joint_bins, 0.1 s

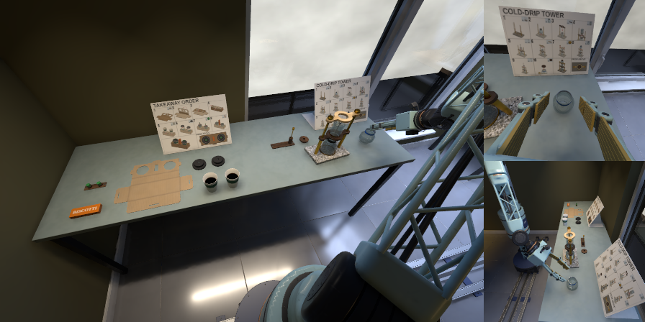R joints 59 55 92 90 31 53, 701 -774 166, 68 -13 -72, -20 -98 -1, 80. Torso joints 220. Base. Camera 56 191 847, 64 -16 -75, -24 -97 0

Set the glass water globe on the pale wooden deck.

128 128 128 126 127 130 116 128 128 128 128
